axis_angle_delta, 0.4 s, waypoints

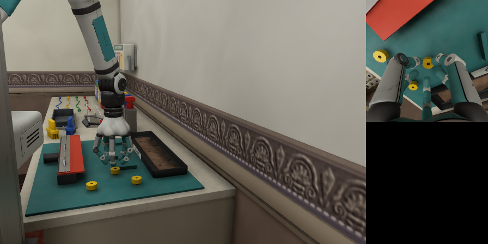R 417 -246 63, 0 0 -100, 27 -96 0, 41, tips 0 -28 147, 27 -9 146, 17 23 146, -17 23 146, -27 -9 146. Camera -502 -309 411, 96 -17 -23, -17 -99 3

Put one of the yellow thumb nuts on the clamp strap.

position: -0.1 -0.1 -3.6; gripper: 4.1; thumb: 0.0 0.0 0.0; index: 0.0 0.0 0.0; middle: 0.0 0.0 0.0; ring: 0.1 0.1 0.0; little: 0.0 0.0 0.0
